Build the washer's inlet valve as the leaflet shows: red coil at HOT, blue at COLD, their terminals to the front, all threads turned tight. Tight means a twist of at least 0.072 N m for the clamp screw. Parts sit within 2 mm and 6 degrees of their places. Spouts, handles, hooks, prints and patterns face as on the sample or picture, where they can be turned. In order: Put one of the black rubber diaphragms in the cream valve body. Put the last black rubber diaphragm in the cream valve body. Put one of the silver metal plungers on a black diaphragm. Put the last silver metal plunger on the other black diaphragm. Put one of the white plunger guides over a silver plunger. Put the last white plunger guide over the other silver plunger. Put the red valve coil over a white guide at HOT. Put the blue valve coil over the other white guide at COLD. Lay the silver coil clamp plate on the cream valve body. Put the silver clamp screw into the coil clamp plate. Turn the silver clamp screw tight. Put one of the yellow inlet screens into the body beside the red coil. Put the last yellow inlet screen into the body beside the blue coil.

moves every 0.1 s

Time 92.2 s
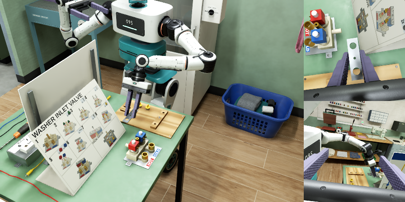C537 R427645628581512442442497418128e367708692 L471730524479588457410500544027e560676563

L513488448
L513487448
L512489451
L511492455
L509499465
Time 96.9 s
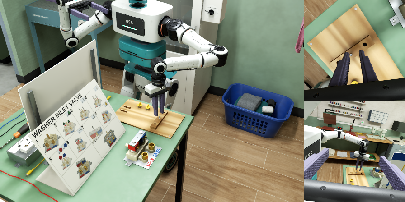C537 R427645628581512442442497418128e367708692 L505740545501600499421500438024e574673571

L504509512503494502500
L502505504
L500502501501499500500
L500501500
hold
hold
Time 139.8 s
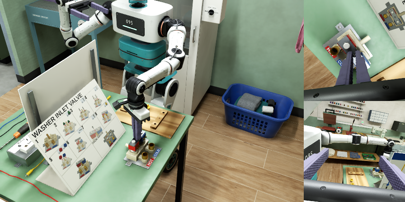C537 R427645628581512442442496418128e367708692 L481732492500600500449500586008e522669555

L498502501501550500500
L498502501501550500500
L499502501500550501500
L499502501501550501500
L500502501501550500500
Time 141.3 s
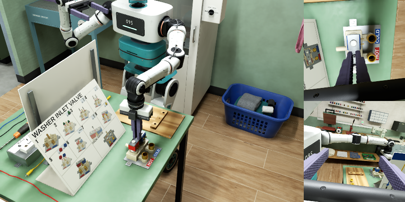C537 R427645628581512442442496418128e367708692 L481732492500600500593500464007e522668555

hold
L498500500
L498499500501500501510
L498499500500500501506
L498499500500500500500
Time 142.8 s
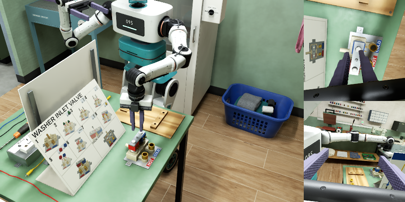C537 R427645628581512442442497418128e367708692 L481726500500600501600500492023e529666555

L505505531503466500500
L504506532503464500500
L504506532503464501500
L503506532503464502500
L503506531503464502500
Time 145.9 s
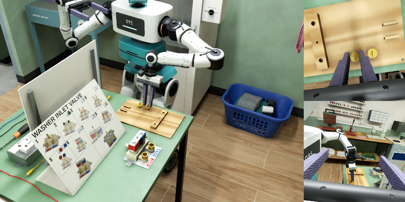C537 R427645628581512442442497418128e367708692 L490746568491598481411500545023e571676569

L500507500
hold
hold
L500500500500500500476
hold
hold
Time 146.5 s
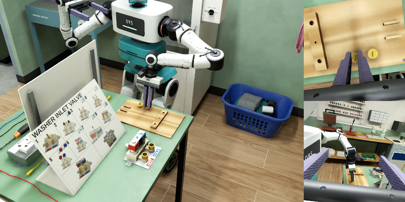C537 R427645628581512442442497418128e367708692 L490748568491598481411500545005e571677569

hold
hold
hold
L500494499
L500487496
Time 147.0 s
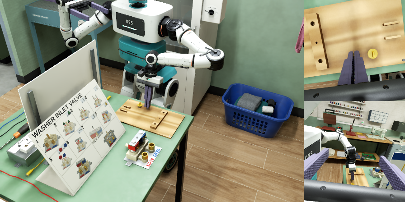C537 R427645628581512442442497418128e367708692 L490746567491598481411500545003e571677569

L500482486
L499479474
L499480461e499488499
L499482453e497492498
L499483449e496496497
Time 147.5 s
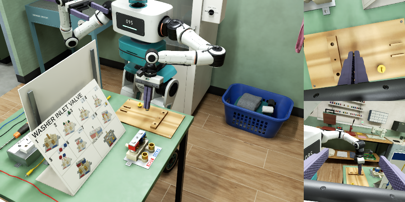C537 R427645628581512442442497418128e367708692 L490735548491598482411500545002e571672568

L499485449
L498484448
L499484449
L499484449
L499484448499499500500
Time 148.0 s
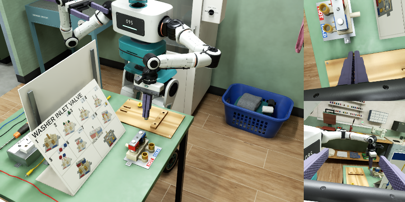C537 R427645628581512442442497418128e367708692 L489726520490598482411500545002e564671564

L499484448
L498484449
L498484449
L499484448
L499486450
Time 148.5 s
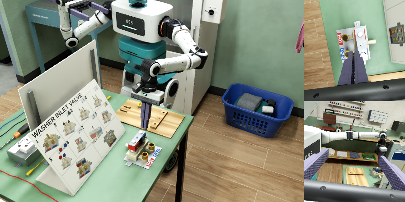C537 R427645628581512442442497418128e367708692 L489717492490598483411499545002e547669557

L499490454
L499502464
L499516476
L500530486
L501538495
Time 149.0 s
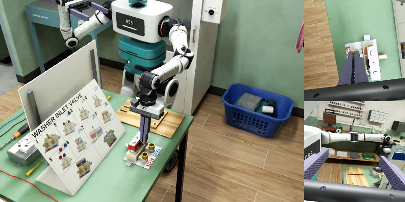C537 R427645628581512442442497418128e367708692 L488725477491598481411500545002e531668555

L500536499
L500529500
L500520501
L500512500
L500506500
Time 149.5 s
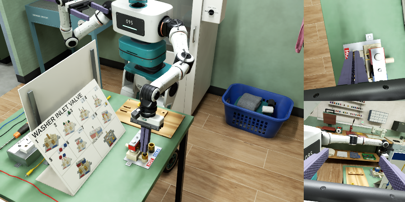C537 R427645628581512442442497418128e367708692 L489737477491598481411500545002e532674555

L500503500
L500501500
hold
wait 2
L500501500
L500504500
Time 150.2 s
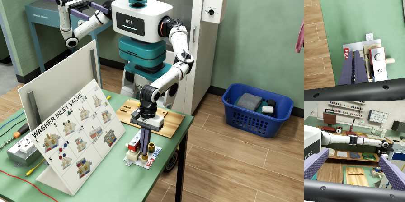C537 R427645628581512442442497418128e367708692 L488738477491598481411500545002e532675555

L501506500
L500506500
L500507500
L500508500
L500510500
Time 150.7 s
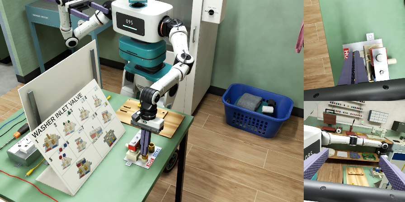C537 R427645628581512442442496418128e367708692 L489741478491598481411500545002e532676556

L500511500
L500512500
L500512500
hold
hold
L500504500
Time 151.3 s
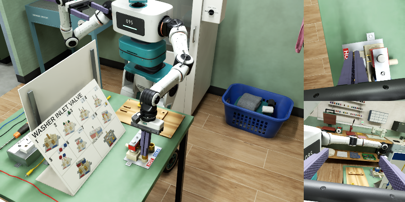C537 R427645629581512442442496418128e367708692 L489742478491598481411500545002e532677556

L500500500501500500510
hold
hold
hold
hold
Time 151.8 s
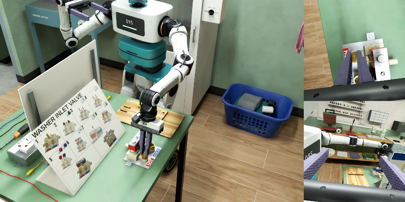C537 R427645628581512442442497418128e367708692 L489742478491598481411500545012e532676556

hold
L500498500
L500493500
L500485500500500500511
L500474500
L500465501
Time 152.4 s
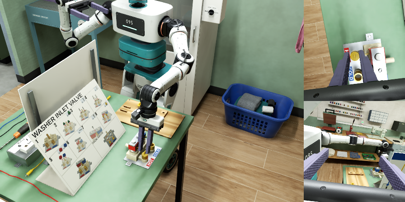C537 R427645628581512442442497418128e367708692 L489736478491598481411500545023e532674555

L499466508
L498473517
L497486530
L496499543
L496507551
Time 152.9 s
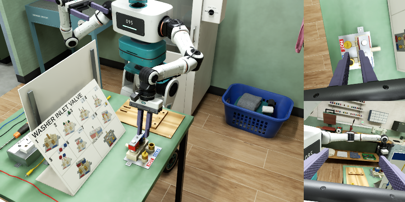C537 R427645628581512442442497418128e367708692 L487724490491598481411500545023e545671557

L496509554e532504509
L495510554501501500500e527501509
L494510554
L494511555
L495511555
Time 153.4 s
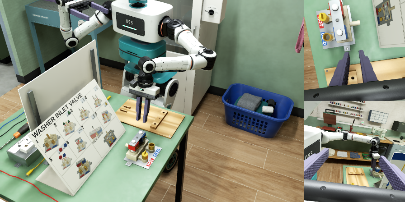C537 R427645628581512442442497418128e367708692 L484729520491598480411501545023e560673562

L495510555502501500500
L494510554
L494510554
L495510555
L495510555501501500500
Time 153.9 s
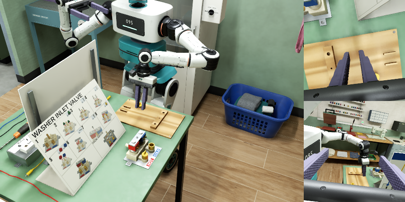C537 R427645628581512442442497418128e367708692 L482734550491598481411501546023e563675564

L494510553
L495510545e489504495
L497511535
L498509521
L499507509
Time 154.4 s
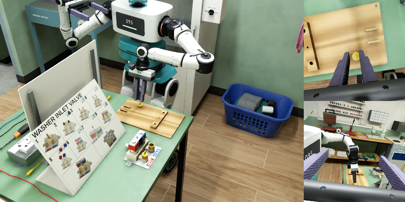C537 R427645628581512442442497418128e367708692 L480740572490598481412500547023e558678562

L499504502
hold
hold
hold
L500504500501501500500
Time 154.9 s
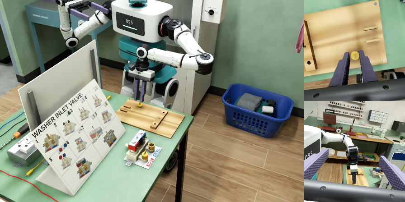C537 R427645628581512442442497418128e367708692 L479741572490598482412500547023e557678562

L501508500
L501513500500501500500
L500515500
L500511500500501500500
L500507500
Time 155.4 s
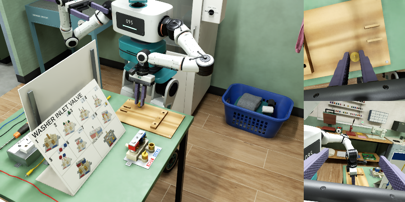C537 R427645628581512442442497418128e367708692 L480747572490598483413500549023e558681563

hold
hold
hold
L500500500500500500476
hold
hold
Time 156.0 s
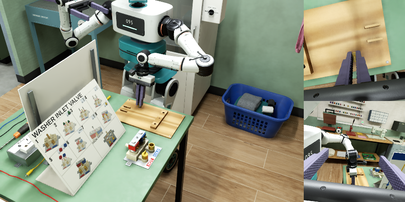C537 R427645628581512442442497418128e367708692 L480748572490598482413500549003e558681563

hold
hold
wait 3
L500494499
L501488497
L503483487
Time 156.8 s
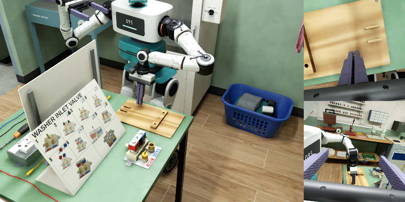C537 R427645628581512442442497418128e367708692 L480744571490598483413500549002e558680563

L505480476
L507481464500499500500
L508484455
L509487451
L510487451499499500500
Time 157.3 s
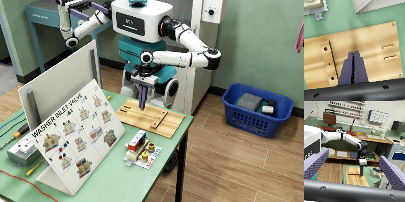C537 R427645628581512442442497418128e367708692 L484735549490598483412500548002e565674565

L510487451
L510486451499499500500
L509486451500499500500
L509487451500499500500
L510487451499499500500
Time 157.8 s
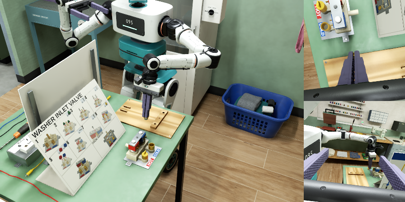C537 R427645628581512442442497418128e367708692 L490727521490598483411499546002e564672564

L510487451
L509487451499499499500e484493492
L508488452499498499500
L508494457
L507503466
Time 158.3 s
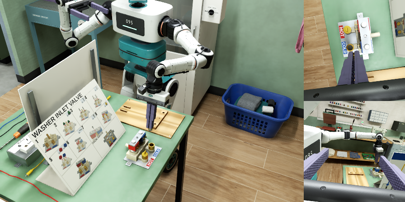C537 R427645628581512442442497418128e367708692 L495722496491598483410499545002e555670560

L504517478
L501529489
L500531496
L500525500
L500517501
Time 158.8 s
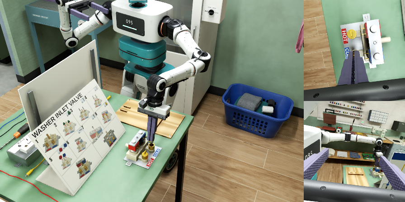C537 R427645628581512442442497418128e367708692 L496736492491598482410500544002e552674559

L500510501
L500505500
L500503500
hold
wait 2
L501501500
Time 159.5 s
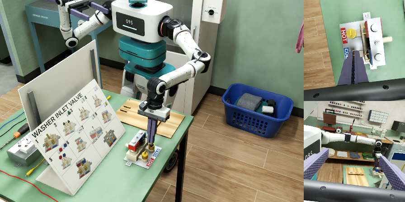C537 R427645628581512442442497418128e367708692 L496738492491598482410500544002e552675559

L501503501
L501506501
L500507500
L500507500
L500508500
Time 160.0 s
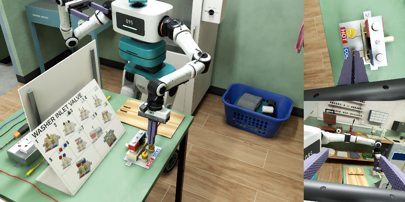C537 R427645628581512442442496418128e367708692 L496740492491598482410500544002e553676560

L500510500
L500511500
L500511500
L500511500
hold
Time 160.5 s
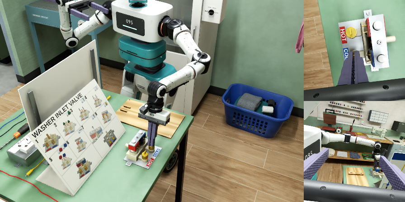C537 R427645629581512442442496418128e367708692 L496743492491598482410500544003e552677560

hold
hold
L500504500
L500500500501500500510
L500499501
hold
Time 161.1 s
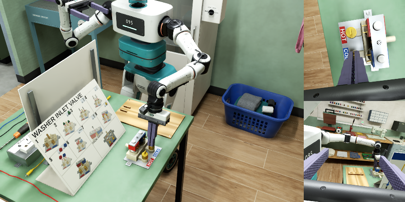C537 R427645628581512442442497418128e367708692 L496743492491598482410500544004e552677560

hold
hold
hold
L500499499
L500494500
L500486501
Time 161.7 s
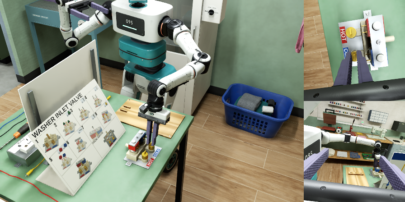C537 R427645628581512442442497418128e367708692 L496740492491598482410500544013e553676560

L501474504
L502464508500500500537
L502459511
L502460511
L502469509
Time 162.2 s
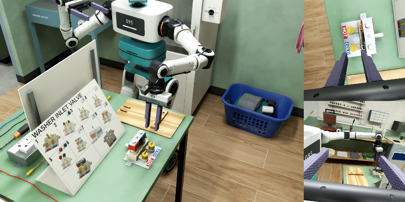C537 R427645628581512442442497418128e367708692 L497720497491598482410500544045e556670560

L502481506
L501491503
hold
hold
hold
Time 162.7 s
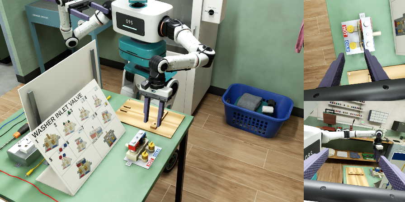C537 R427645628581512442442497418128e367708692 L497717498491598482410500544050e556669560

hold
hold
hold
hold
hold
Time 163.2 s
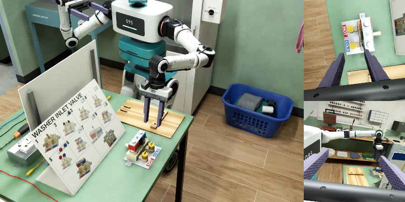C537 R427645628581512442442497418128e367708692 L497717498491598482410500544050e556669560

done
